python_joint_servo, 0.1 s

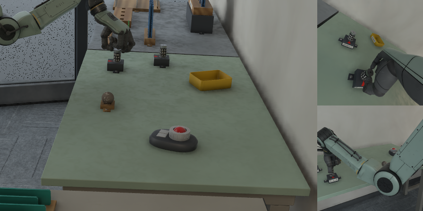R joints -12 25 93 -30 -93 47, 696 33 817, 0 -1 -100, 73 -69 1, 17, tips 22 31 129, 23 82 130, 8 52 89, -13 49 79. Torso joints 564. Camera 83 -1817 1416, 37 85 -38, 93 -37 6
arm.servo_j([-0.201, 0.429, 1.617, -0.524, -1.629, 0.814])
arm.gripper.move(0.017)
arm.move_thumb(0.022, 0.031, 0.129)
arm.move_index(0.023, 0.082, 0.130)
arm.move_middle(0.008, 0.052, 0.089)
arm.move_ring(-0.013, 0.049, 0.079)
torso.move(0.564)

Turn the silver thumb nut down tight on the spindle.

arm.servo_j([-0.201, 0.430, 1.620, -0.524, -1.633, 0.811])
arm.move_thumb(0.022, 0.030, 0.128)
arm.move_ring(-0.013, 0.048, 0.080)
